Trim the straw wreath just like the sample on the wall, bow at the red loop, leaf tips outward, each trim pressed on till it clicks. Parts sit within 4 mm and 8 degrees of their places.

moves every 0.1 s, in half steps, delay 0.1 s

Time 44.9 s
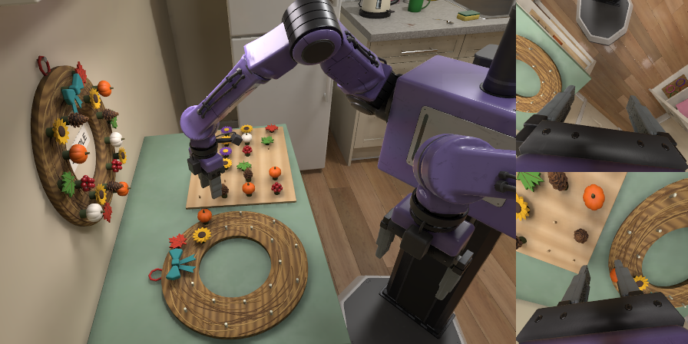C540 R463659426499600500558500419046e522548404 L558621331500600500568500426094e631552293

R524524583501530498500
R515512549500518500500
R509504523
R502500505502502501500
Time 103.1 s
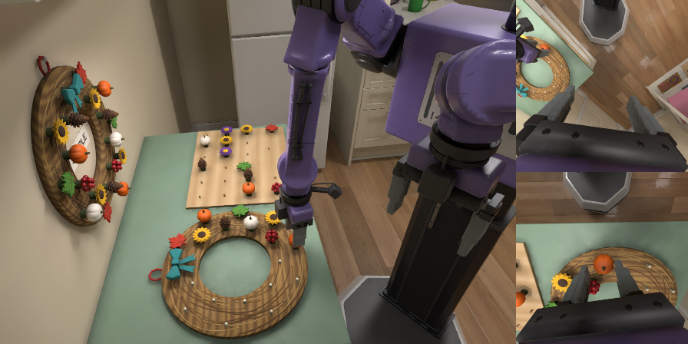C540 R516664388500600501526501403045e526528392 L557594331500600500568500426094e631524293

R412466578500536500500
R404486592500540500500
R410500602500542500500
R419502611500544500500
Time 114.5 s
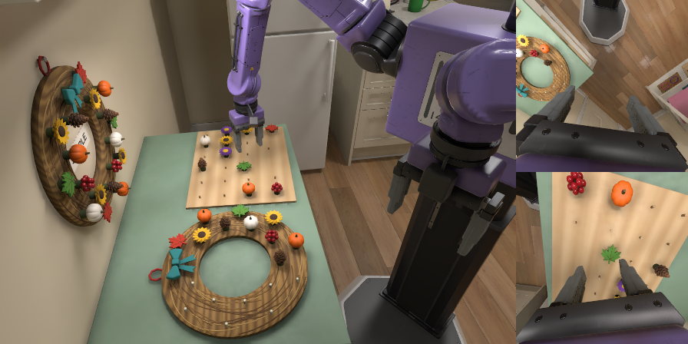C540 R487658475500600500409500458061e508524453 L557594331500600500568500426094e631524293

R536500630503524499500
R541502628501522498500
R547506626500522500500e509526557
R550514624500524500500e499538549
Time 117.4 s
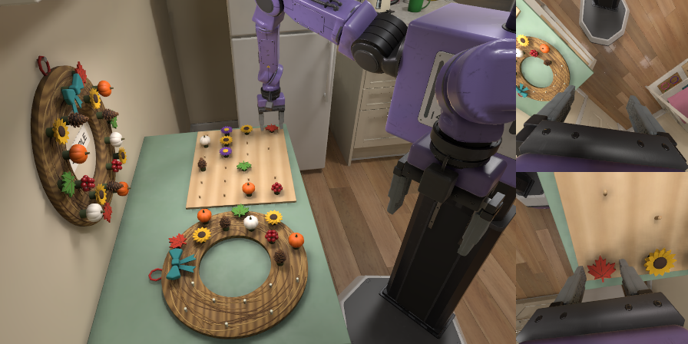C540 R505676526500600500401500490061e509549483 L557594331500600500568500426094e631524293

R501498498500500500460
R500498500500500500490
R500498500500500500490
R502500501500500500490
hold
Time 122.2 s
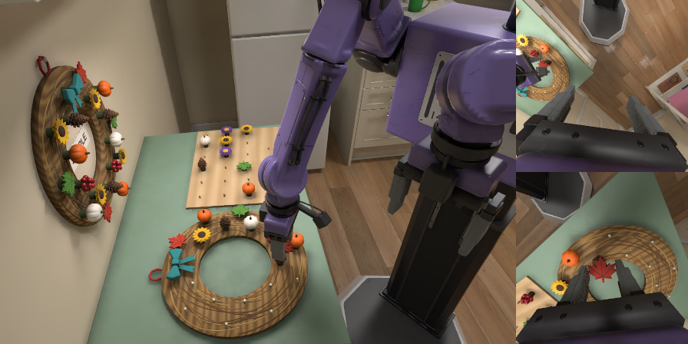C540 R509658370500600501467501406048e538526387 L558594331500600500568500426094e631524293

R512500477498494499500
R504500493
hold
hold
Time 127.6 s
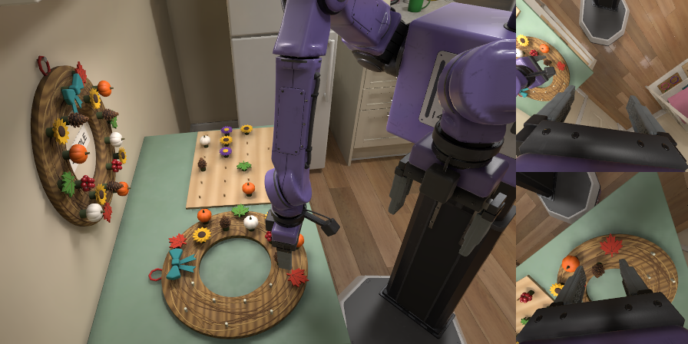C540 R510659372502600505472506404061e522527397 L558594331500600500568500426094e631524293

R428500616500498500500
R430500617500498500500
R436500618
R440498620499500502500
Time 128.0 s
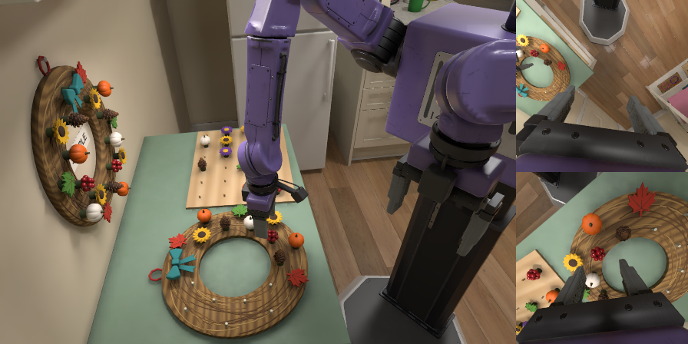C540 R497658393502600504473505404061e513524412 L557594331500600500568500426094e631524293

R442500623
R446500625e475502604
R449500627500500500500e481504610
R455500628e491504613
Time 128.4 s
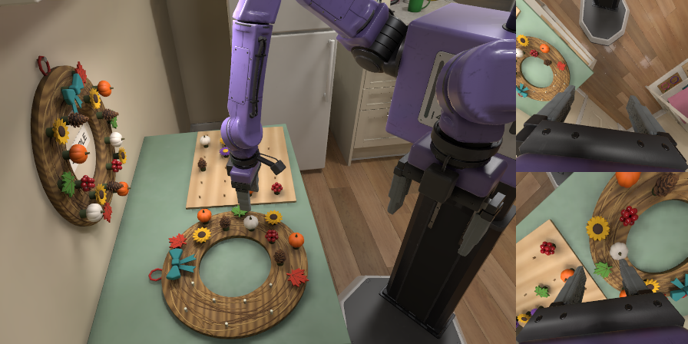C540 R487658416502600503473504404061e508524430 L558594331500600500568500426094e631524293

R461500631499498502500
R467500632
R473498633
R477498635
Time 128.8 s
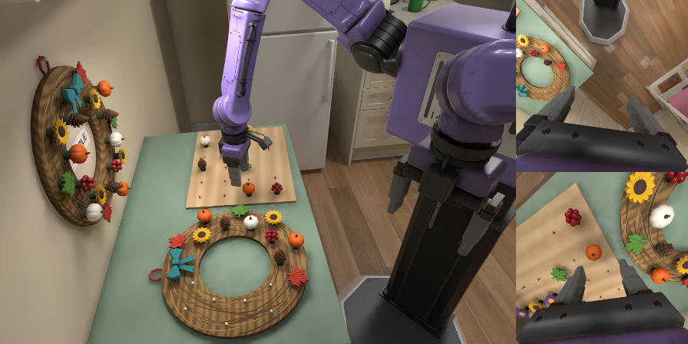C540 R481658439501600502474502404061e507525451 L558594331500600500568500426094e631524293

R483500636e525508585
R488500636500500500500e525508569
R494500637e523506555
R496498636499500502500e523506546
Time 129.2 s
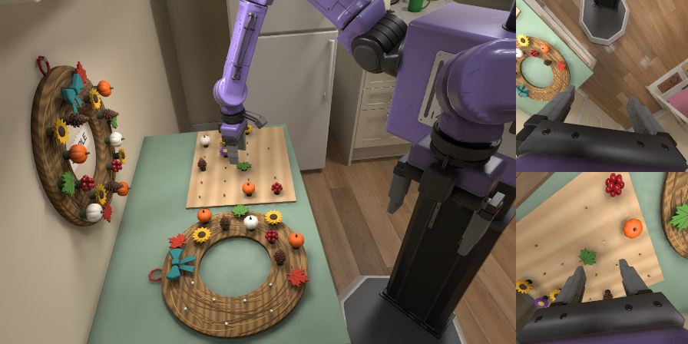C540 R478658464501600502474502404061e512527468 L557594331500600500568500426094e631524293

R501498636e522510543
R504498635e515512535
R508502635500498500500e507516526
R509506633e499522520
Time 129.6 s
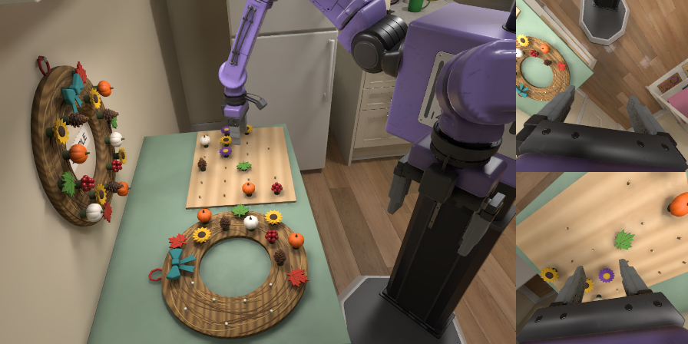C540 R479658489501600501474501404061e516529477 L558594331500600500568500426094e631524293

R512516633e492536523
R511524630501498503500e491546529
R509524620e491550529
R508520601e493548526
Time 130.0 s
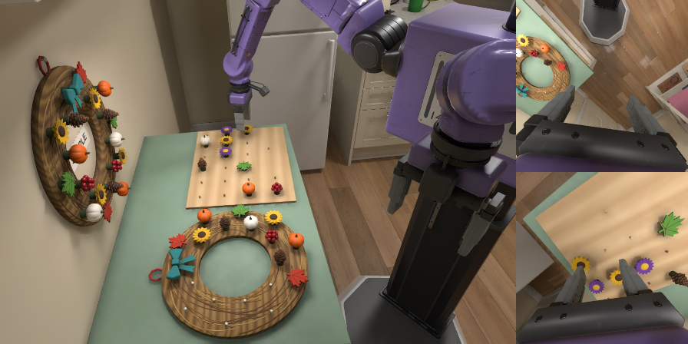C540 R481661513500600500475500403061e516535482 L557594331500600500568500426094e631524293

R504510565500500500500e493532512
R502504530e494516503
R501500507e493504496
Re493500492
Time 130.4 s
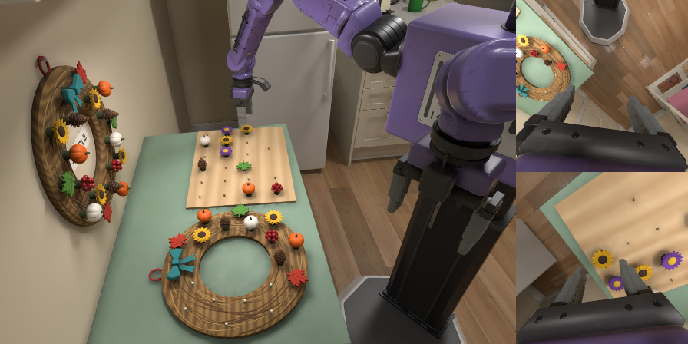C540 R482663524500600500475500403061e515541485 L557594331500600500568500426094e631524293

hold
hold
hold
R501526498e485522494
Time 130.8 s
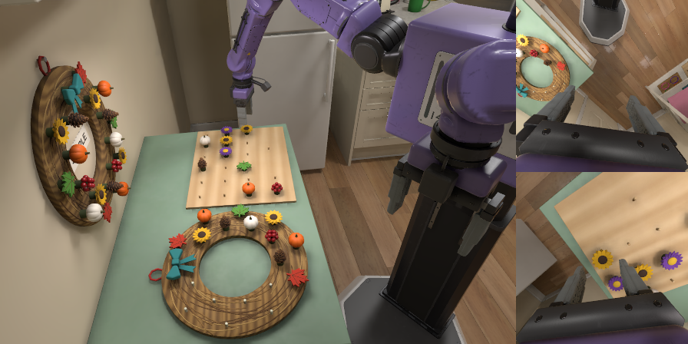C540 R482663524500600500475500403061e514541484 L557594331500600500568500426094e631524293

R500552496e476542494
R502566496e476554499
R498558499e485548503
R500540500e490534502
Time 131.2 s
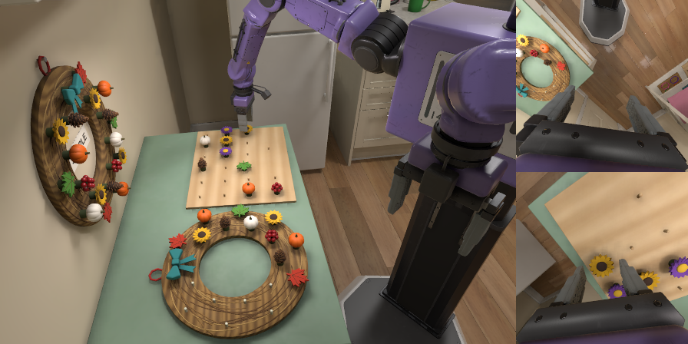C540 R482672523501600500475500403061e510547483 L557594331500600500568500426094e631524293

R500524500e492522498
hold
hold
hold
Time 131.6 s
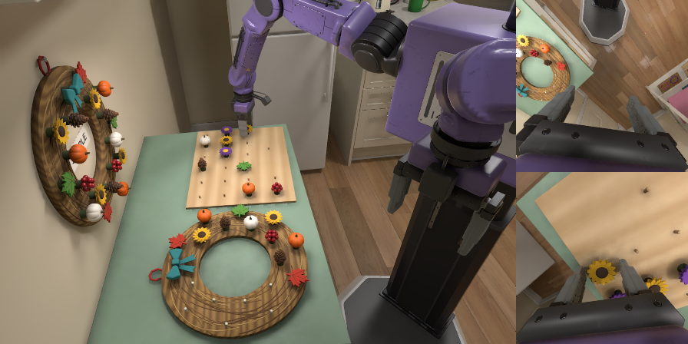C540 R482676523500600500475500403061e509552483 L558594331500600500568500426094e631524293

hold
R502500501
R502500501500500500460
R502498501500500500460
R500498500500500500460
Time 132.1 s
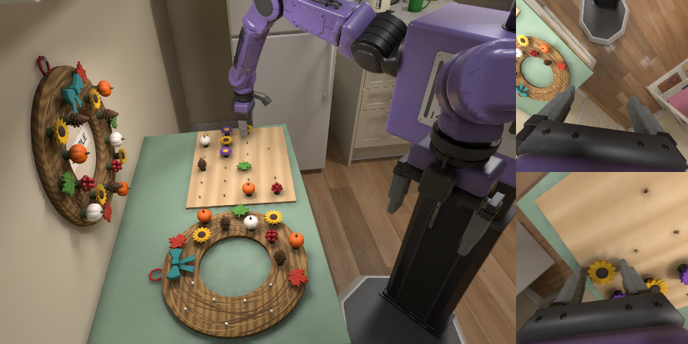C540 R482676524500600500475500403061e509552483 L557594331500600500568500426094e631524293

R500498500500500500490
R500498500500500500490
R500498500500500500490
hold
R501500498
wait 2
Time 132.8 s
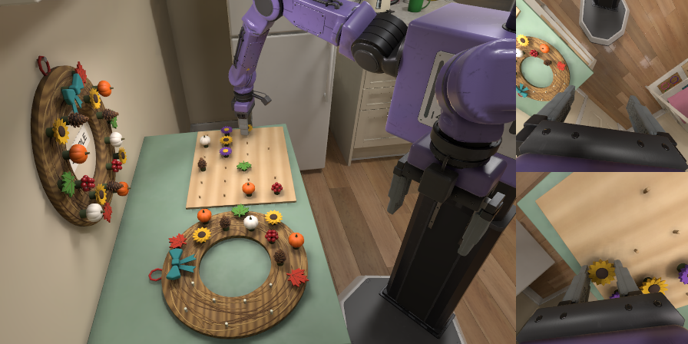C540 R482676523500600500475500403044e509552483 L558594331500600500568500426094e631524293

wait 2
R501458498
R502416492e495434461
R501394464500496500500e496408439
R504404432500494500500
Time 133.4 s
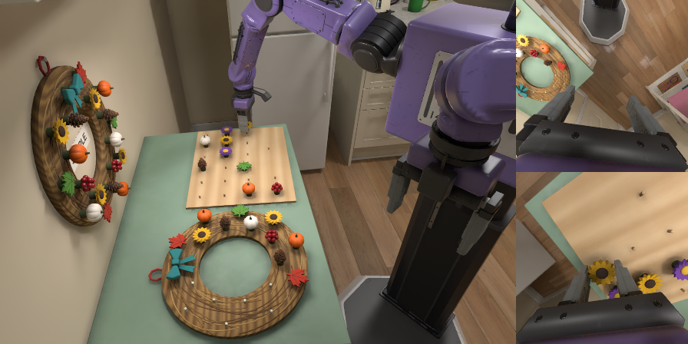C540 R482670523500600500475500403044e509547481 L557594332500600500568500426094e631524293

R506438397500492500500
R506470377498490499500
R507494366498490499500
R505500365498490499500
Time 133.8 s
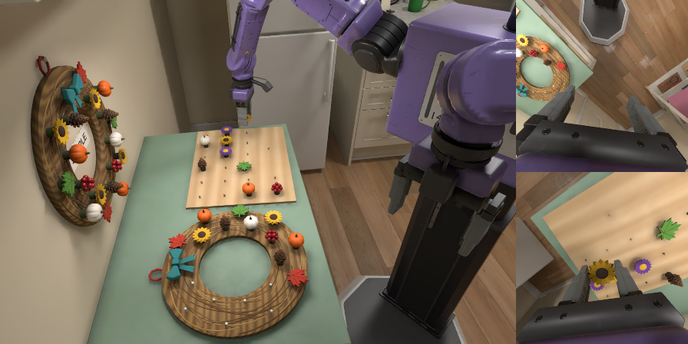C540 R483657507499600501479501402044e509532469 L558594331500600500568500426094e631524293

R506500363498490499500
R508498364498488499500
R509498362498490499500
R509500362500490500500
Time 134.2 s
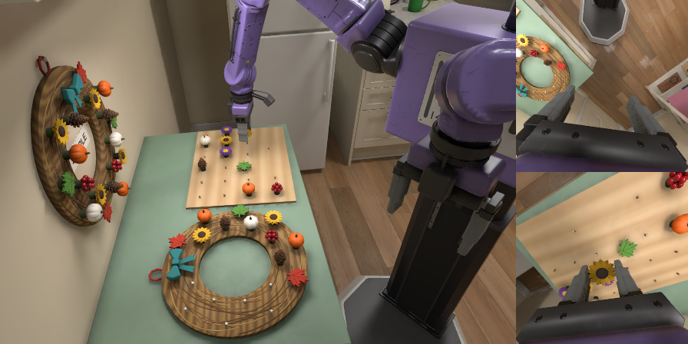C540 R483657483500600500486500401044e508525457 L557594331500600500568500426094e631524293

R508500364500490500500
R510500365498490499500
R512500366498490499500
R514500365498490499500
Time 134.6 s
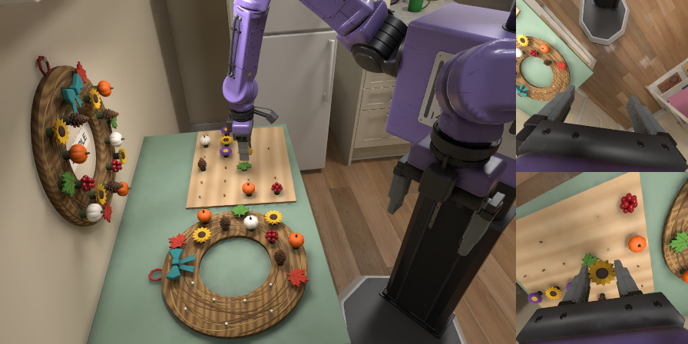C540 R484657458500600501492501400044e508522442 L557594331500600500568500426094e631524293

R514500365500490500500
R517498364498490499500
R519500365497490501500
R521500366497488501500
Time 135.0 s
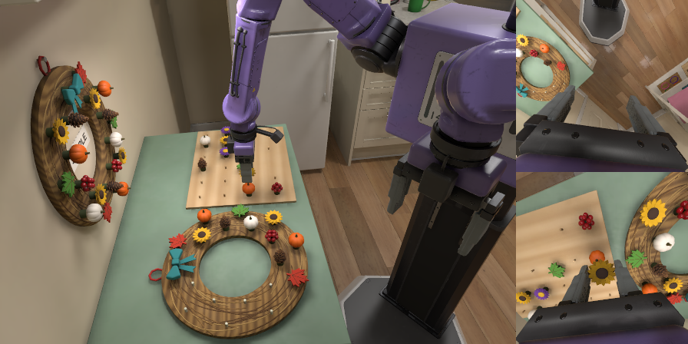C540 R487657433500600501498501400044e510522425 L558594331500600500568500426094e631524293

R521500366497488501500
R523498365498490499500
R526498365498490499500
R527500367500490500500
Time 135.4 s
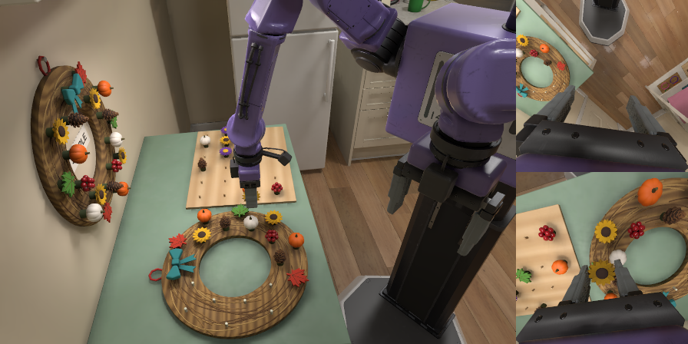C540 R490657409500600500505500400044e518522408 L557594331500600500568500426094e631524293

R527502367500490500500
R527504367498490499500
R528508365498490499500
R528510370498490499500e539528452
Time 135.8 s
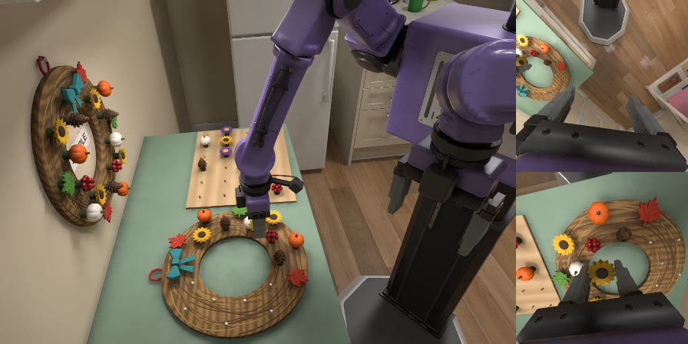C540 R495657385500600501511501401044e529526392 L558594331500600500568500426094e631524293

R526508382497490501500e523524469
R520504402497492501500e508518484
R512502439e502512492
R503500472500498500500e493504501
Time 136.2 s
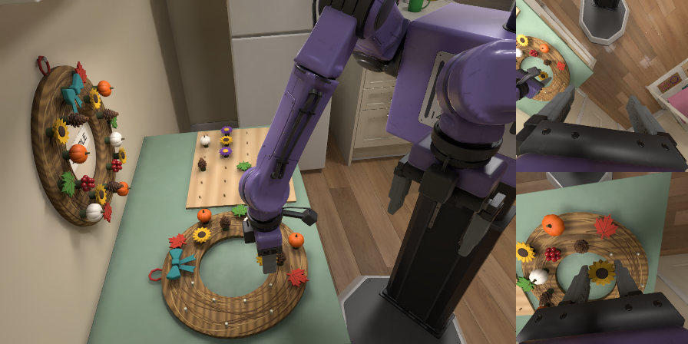C540 R499659363500600500517500401044e535531384 L558594331500600500568500426094e631524293

Re488500505
hold
R500500500
hold
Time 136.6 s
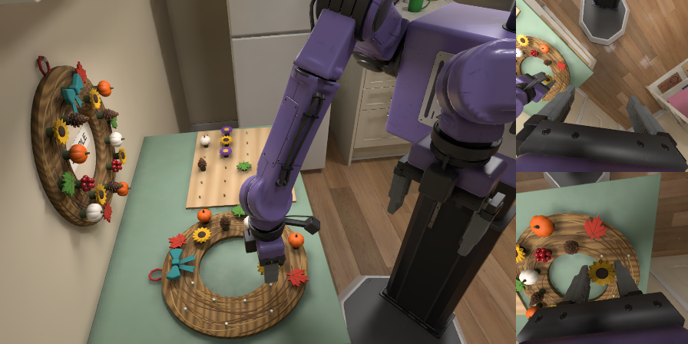C540 R500659359500600500518500402044e534531384 L558594331500600500568500426094e631524293

hold
R504534502498500499500e474520502
R505564503496500500500e457542500
R505574503
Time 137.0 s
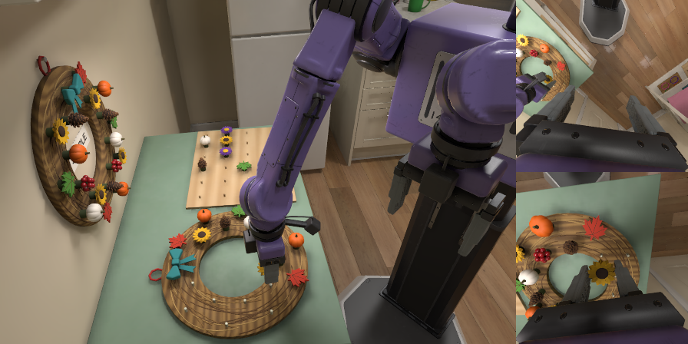C540 R500660359500600500518500402044e533532384 L558594331500600500568500426094e631524293

R502558501
R502540501
R502530501
R500520500
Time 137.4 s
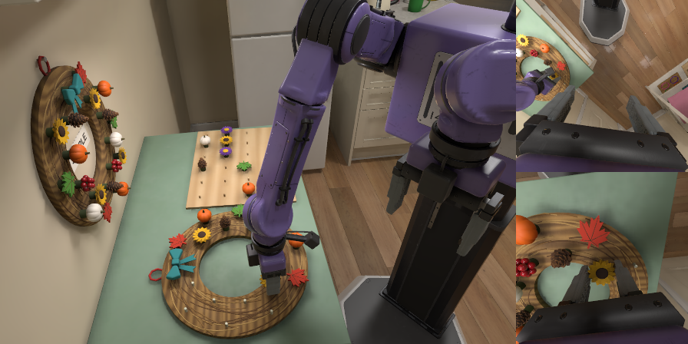C540 R501672359500600498518498402044e527540383 L557594331500600500568500426094e631524293

hold
R500510500
hold
hold
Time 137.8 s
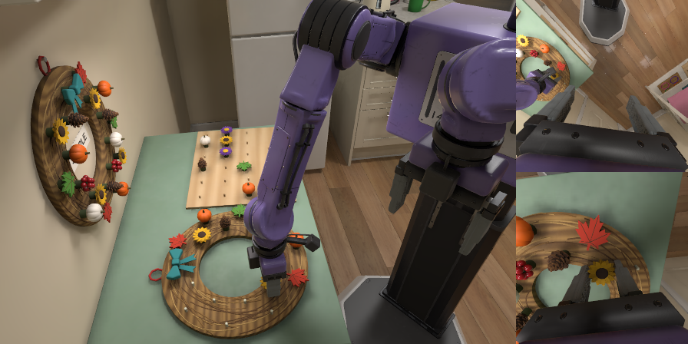C540 R501673359500600499518499402044e527542383 L558594331500600500568500426094e631524293

R500502500
R500496500
R500494500
hold
hold
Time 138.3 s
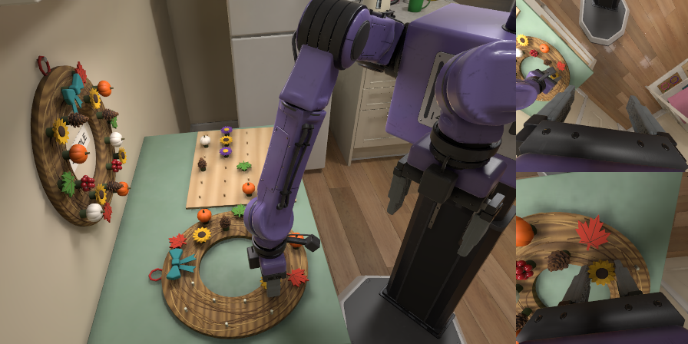C540 R501673359500600499518499402044e528542383 L557594331500600500568500426094e631524293

hold
hold
hold
R500500500
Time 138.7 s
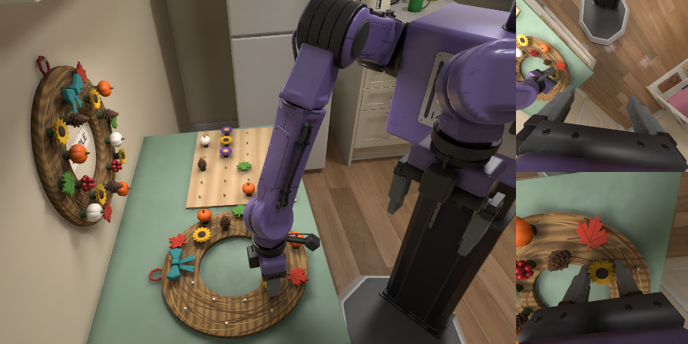C540 R501673359500600499518499402044e527541383 L557594331500600500568500426094e631524293

R500502500498500499514
R500502500
hold
hold
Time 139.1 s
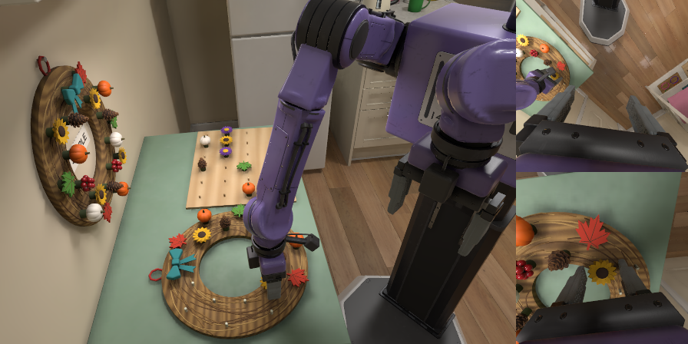C540 R501673359500600499518498402058e527542383 L558594331500600500568500426094e631524293

hold
hold
R500460504
R494424515
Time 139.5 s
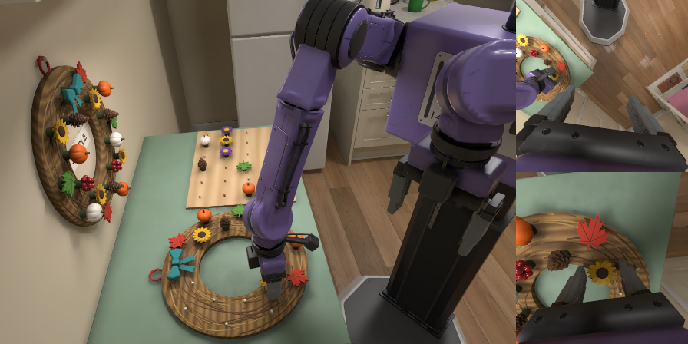C540 R501673359501600498518498402058e527542383 L558594331500600500568500426094e631524293

R480412546
R470432584500500500494
R458462611
R451484623
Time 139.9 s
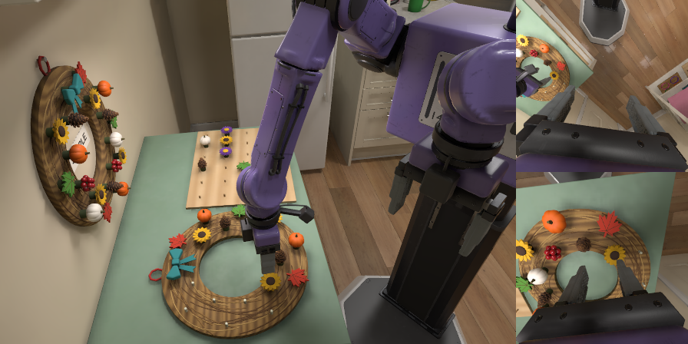C540 R497659369500600498518498402052e527530390 L558594331500600500568500426094e631524293

R449498627503500499500
R449500627
R452500626
R452500626
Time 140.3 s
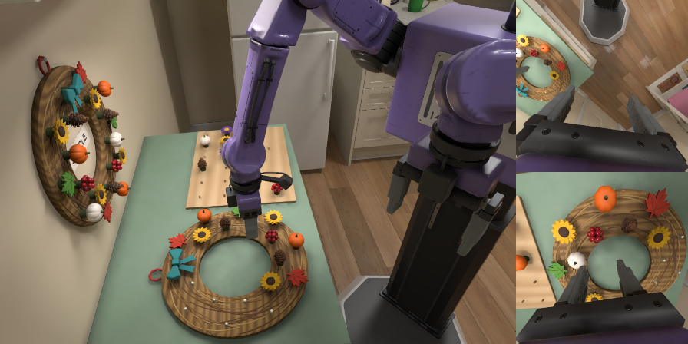C540 R488658392500600498518498402052e517525404 L557594331500600500568500426094e631524293

R451500628
R449500627
R449500627
R449500627
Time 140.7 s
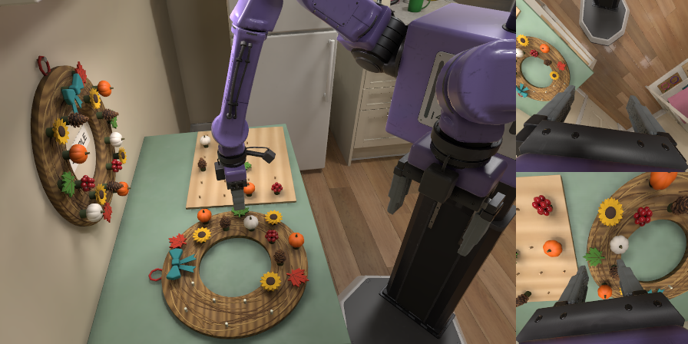C540 R479658415500600498518498402052e509525421 L557594331500600500568500426094e631524293

R449500627
R452500626
R450498625502500501500
R450500625
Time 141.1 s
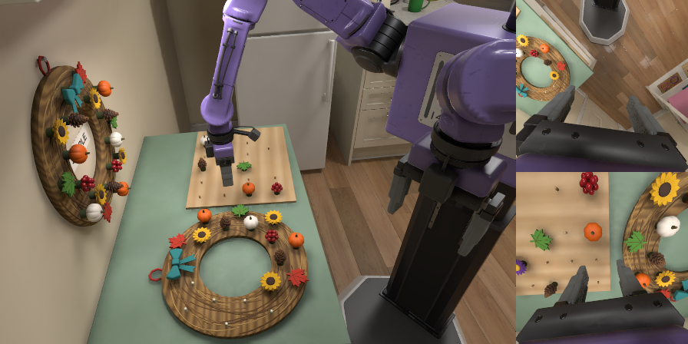C540 R470658438500600498518498402052e505526438 L558594331500600500568500426094e631524293

R449500627
R449500627
R449500627
R450500625502500501500
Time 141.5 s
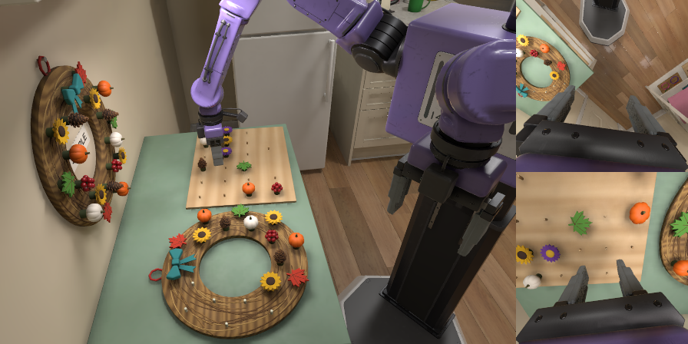C540 R461658462500600499518498402052e504530454 L557594331500600500568500426094e631524293

R452508626
R451514623
R451522623
R450524621
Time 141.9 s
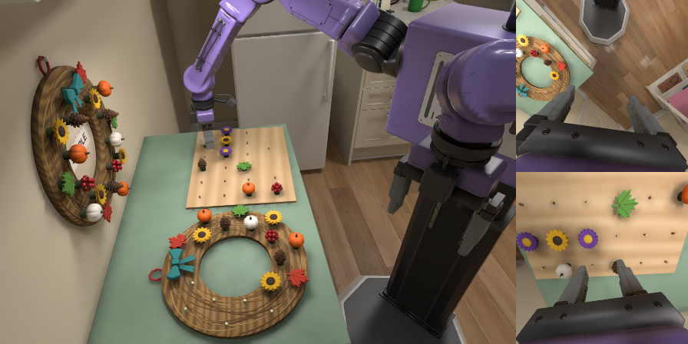C540 R453660484501600499518499402052e504539467 L558594331500600500568500426094e631524293

R457520608
R464514590504500502500
R477506556
R489500526
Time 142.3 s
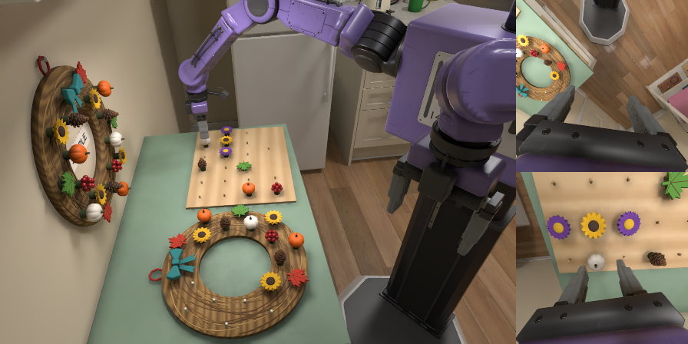C540 R446663504501600499519499402052e504553476 L557594331500600500568500426094e631524293

hold
hold
hold
hold
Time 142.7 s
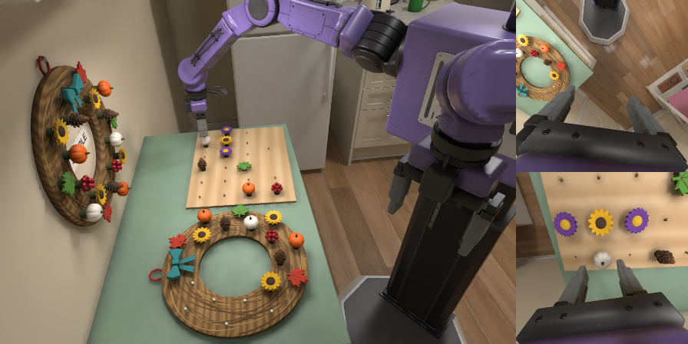C540 R445663505500600500519500402052e504555478 L558594331500600500568500426094e631524293

hold
R501522498
R500542496
R502556496
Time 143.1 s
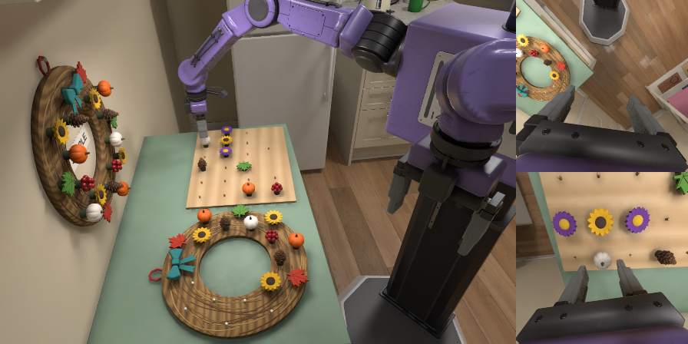C540 R445665505500600500519500402052e504556478 L558594331500600500568500426094e631524293

R501552498
R502538501
R499522502
hold
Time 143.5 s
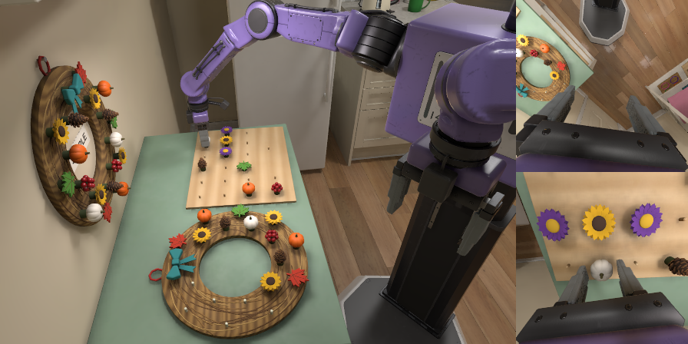C540 R445674505500600500519500402052e504564479 L557594331500600500568500426094e631524293

R500502500
hold
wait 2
R500500500500502500460
R501498498500502500460
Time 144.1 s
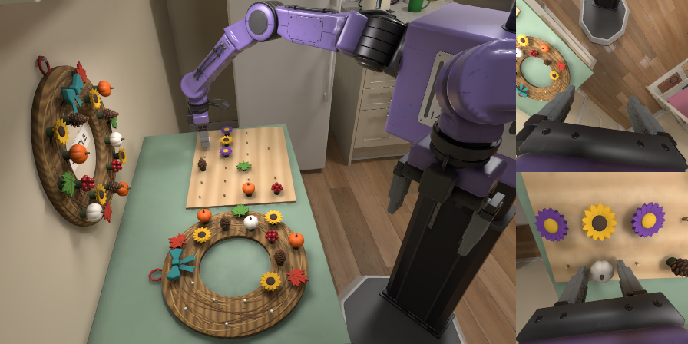C540 R445674505500600500518500402052e504565479 L557594331500600500568500426094e631524293

R501498498500500500460
R500498500500500500490
R500498500500500500490
R500498500500500500490
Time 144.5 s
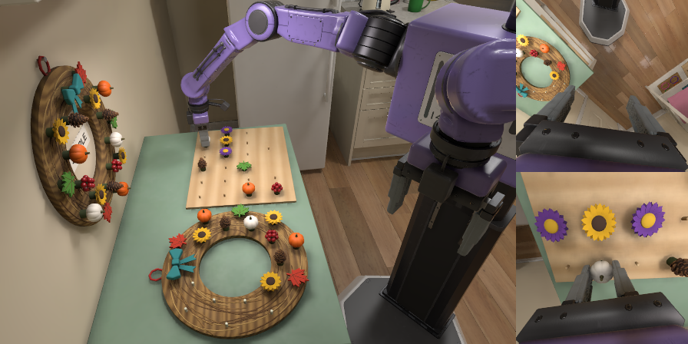C540 R445674505500600500518500402038e504565479 L557594331500600500568500426094e631524293

hold
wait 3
R501472498
R501442494
R506410476500496500500
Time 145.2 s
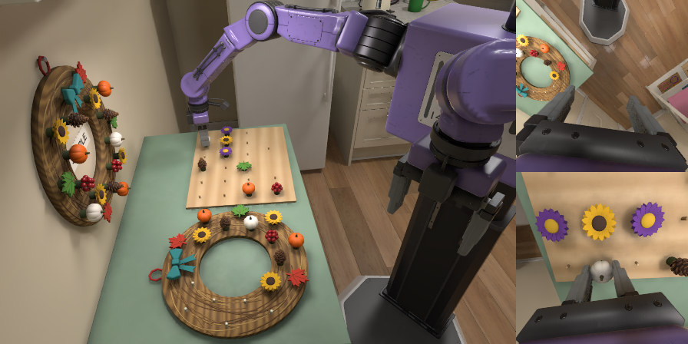C540 R445673505500600500518500402037e504564479 L557594331500600500568500426094e631524293

R518400457498494499500
R529418427498492499500
R540450401499490497500
R546480382501488498500
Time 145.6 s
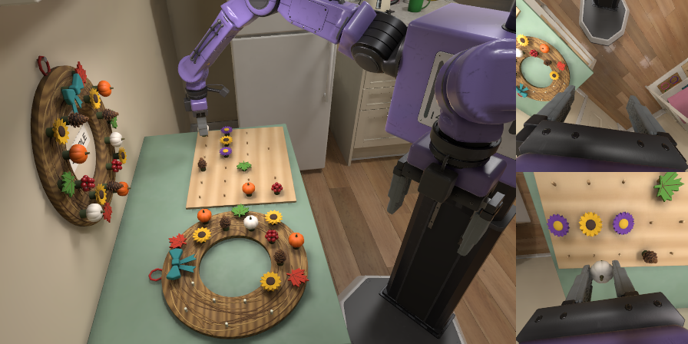C540 R447657498499600500521500402038e505546474 L558594331500600500568500426094e631524293

R546494373501486498500
R547498371498486499500
R547500371499486497500
R549500372498486499500
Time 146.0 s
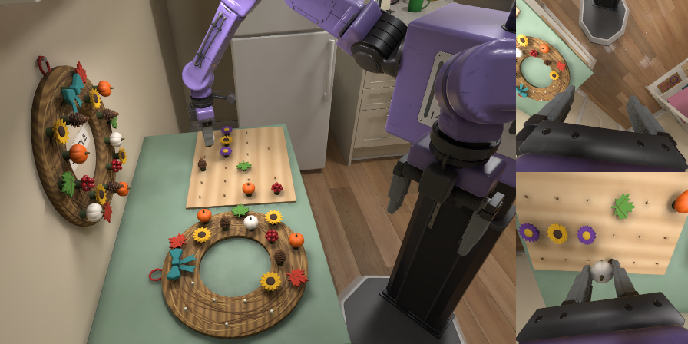C540 R455655476499600500529500404038e505533463 L557594331500600500568500426094e631524293

R547500371500486500500
R546500373500486500500
R546500373498486499500
R546500373498486499500
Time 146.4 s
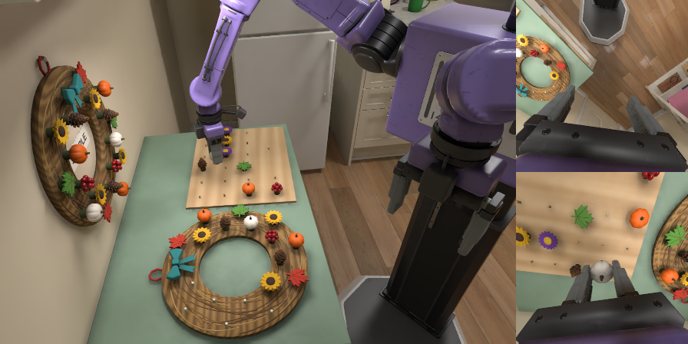C540 R463655453499600501537501407038e505527449 L558594331500600500568500426094e631524293

R546500373498486499500
R545500375500486500500
R546498373498486499500
R546498373498486499500
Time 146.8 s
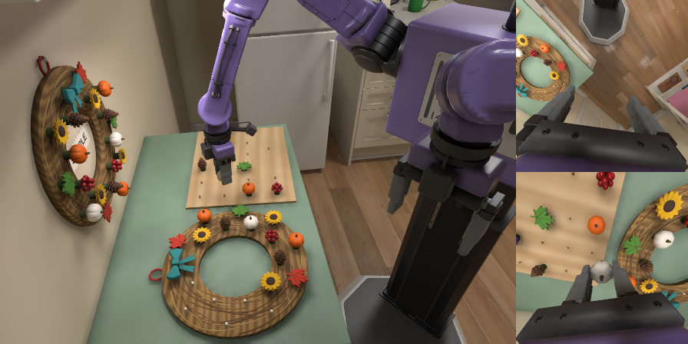C540 R471655429500600500545501411038e507524434 L558594331500600500568500426094e631524293

R546500373498486499500
R544500374500486500500
R545500375500486500500
R544498374498486499500
